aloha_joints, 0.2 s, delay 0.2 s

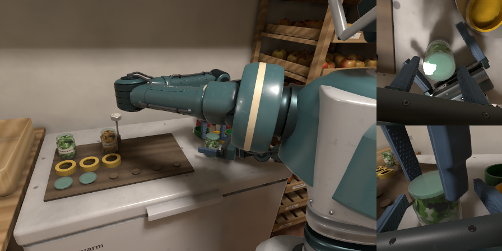R joints 55 -15 -102 65 -94 -10 -25, 339 363 48, 12 99 -10, 99 -12 0, 108. L joints 43 82 -47 127 83 -91 78, 335 343 93, 0 0 -100, 57 -82 1, 63. Torso joints 406. Base. Camera -413 219 506, 85 25 -45, 31 -95 5
[0.755, 1.423, -0.813, 2.217, 1.453, -1.587, 1.356, 0.57, 0.955, -0.267, -1.787, 1.128, -1.645, -0.182, -0.442, 0.98, 0.406, 0.000, 0.000, 0.000]

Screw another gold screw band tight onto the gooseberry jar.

[0.781, 1.508, -0.769, 2.231, 1.544, -1.601, 1.351, 0.66, 0.954, -0.267, -1.786, 1.128, -1.644, -0.181, -0.446, 0.98, 0.406, 0.000, 0.000, 0.000]
